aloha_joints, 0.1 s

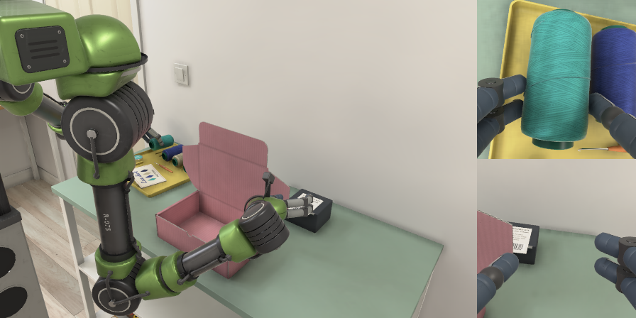R joints 58 -9 137 78 -108 33, 441 -391 1053, 97 -4 -24, 2 -97 24, 64, tips 0 -41 145, 12 40 147, -12 40 147. L joints 33 45 46 57 -101 48, 715 448 869, 48 -21 -85, -12 -98 17, 48, tips 0 33 145, 12 -32 147, -12 -33 146. Torso joints 580. Base. Camera -256 -760 1553, 71 55 -45, 62 -78 2
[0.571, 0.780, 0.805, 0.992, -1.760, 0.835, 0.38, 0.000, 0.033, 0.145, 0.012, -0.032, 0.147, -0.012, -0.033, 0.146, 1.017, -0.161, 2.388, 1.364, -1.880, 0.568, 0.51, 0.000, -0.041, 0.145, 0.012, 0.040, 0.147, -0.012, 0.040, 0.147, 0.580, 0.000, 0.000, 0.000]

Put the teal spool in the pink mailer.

[0.569, 0.588, 1.215, 1.052, -1.861, 1.031, 0.26, 0.000, 0.025, 0.144, 0.012, -0.026, 0.146, -0.012, -0.025, 0.145, 1.017, -0.161, 2.388, 1.364, -1.880, 0.567, 0.51, 0.000, -0.041, 0.146, 0.012, 0.040, 0.147, -0.012, 0.040, 0.147, 0.580, 0.000, 0.000, 0.000]
